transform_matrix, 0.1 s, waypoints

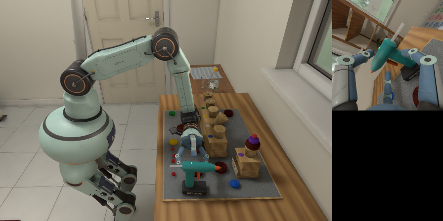R 407 -276 878, -6 -99 -9, -1 9 -100, 70, tips 0 -43 147, 38 22 147, -37 22 146. Base. Camera 305 -843 1487, 1 83 -56, 100 -3 -3
matrix: -0.998 -0.005 -0.064 0.407 0.063 0.091 -0.994 -0.276 0.011 -0.996 -0.090 0.878; gripper: 0.070; thumb: 0.000 -0.043 0.147; index: 0.038 0.022 0.147; middle: -0.037 0.022 0.146
base: 0.000 0.000 0.000

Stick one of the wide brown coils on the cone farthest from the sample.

matrix: -0.994 0.024 -0.103 0.409 0.106 0.245 -0.964 -0.219 0.002 -0.969 -0.246 0.877; thumb: 0.000 -0.044 0.147; index: 0.038 0.022 0.146; middle: -0.037 0.022 0.147
